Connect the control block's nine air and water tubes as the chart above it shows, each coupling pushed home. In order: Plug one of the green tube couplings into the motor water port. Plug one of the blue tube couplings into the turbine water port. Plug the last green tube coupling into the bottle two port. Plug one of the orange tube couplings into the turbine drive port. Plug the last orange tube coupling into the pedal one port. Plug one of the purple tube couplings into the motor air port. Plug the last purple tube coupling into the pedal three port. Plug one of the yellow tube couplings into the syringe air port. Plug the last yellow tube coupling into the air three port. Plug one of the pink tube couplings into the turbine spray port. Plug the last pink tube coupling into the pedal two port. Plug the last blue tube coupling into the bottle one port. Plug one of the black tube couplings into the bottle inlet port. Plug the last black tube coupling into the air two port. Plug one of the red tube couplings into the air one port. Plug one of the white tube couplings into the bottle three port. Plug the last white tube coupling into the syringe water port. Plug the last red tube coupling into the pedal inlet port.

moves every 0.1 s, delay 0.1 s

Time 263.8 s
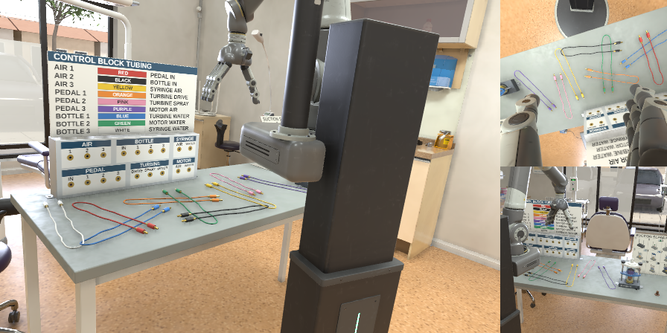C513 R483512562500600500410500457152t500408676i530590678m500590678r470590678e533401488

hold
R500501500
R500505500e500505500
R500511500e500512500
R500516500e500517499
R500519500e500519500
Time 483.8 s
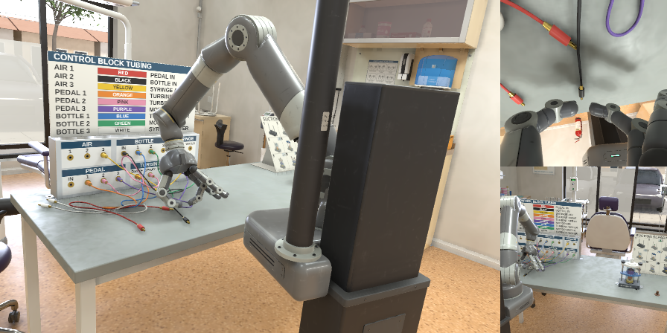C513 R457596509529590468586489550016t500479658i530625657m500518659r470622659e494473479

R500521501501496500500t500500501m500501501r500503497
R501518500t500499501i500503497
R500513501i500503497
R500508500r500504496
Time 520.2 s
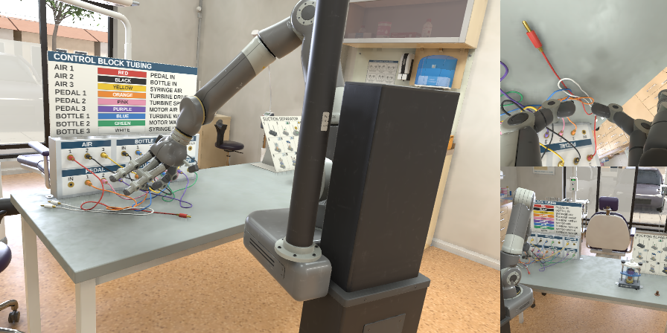C513 R423581507454589503453479414025t500475658i530625657m500523660r470625657e529459484

R456496498503507499500e468509502
R448498497503506498500e463515508
R445501497503506498500e458518505
R446501497503506499500
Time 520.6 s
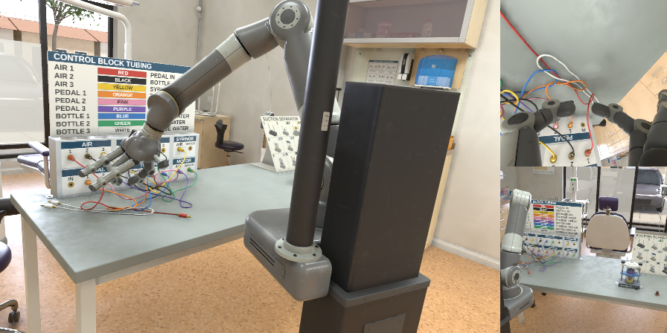C513 R404580506457590510445483418025t500475658i530625657m500523660r470625657e512465486

R445499496503506499500
R444500496502506499500
R445503499502506499500
R448505504503505500500
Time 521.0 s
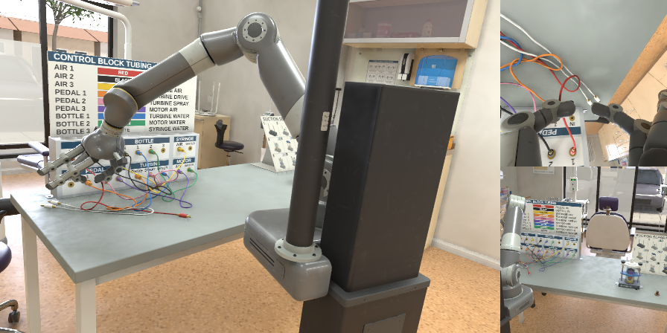C513 R379581505460590517437487423025t500475658i530625657m500523660r470625657e492476484

R454511512502504500500
R461519521
R469524525
R478525523501500501500
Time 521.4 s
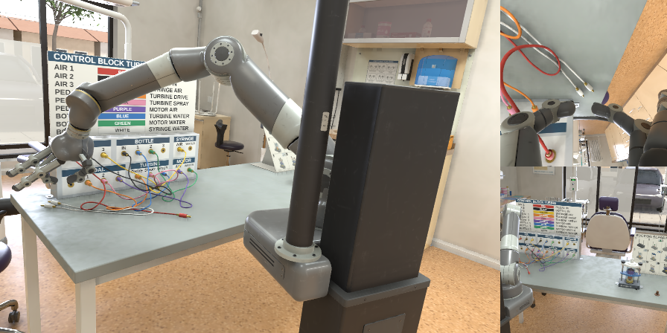C513 R360587511463590520433489426025t500475658i530625657m500523660r470625657e477493486

R488519514
R496512507
R500506503
hold
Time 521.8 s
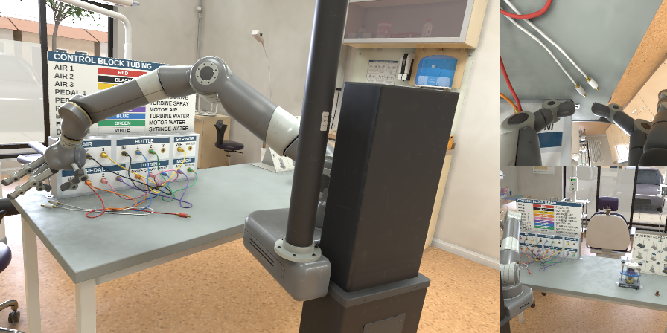C513 R355594516462590521433489426025t500475658i530625657m500523660r470625657e473499487

Rt500500499
hold
hold
hold
R493502503
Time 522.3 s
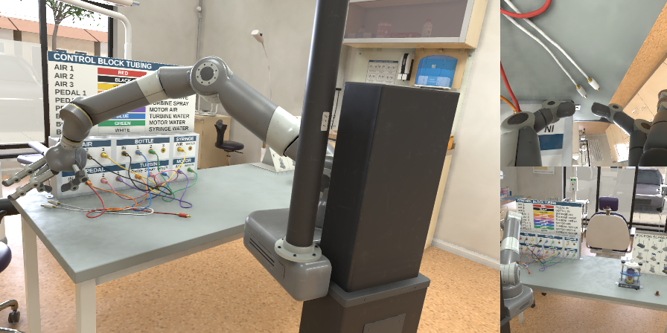C513 R355594516462590521433489426025t500475657i530625657m500523660r470625657e473499487

R486505505499501500500
R482512505499502500500t500500501
R483517505500502500500
R490520503
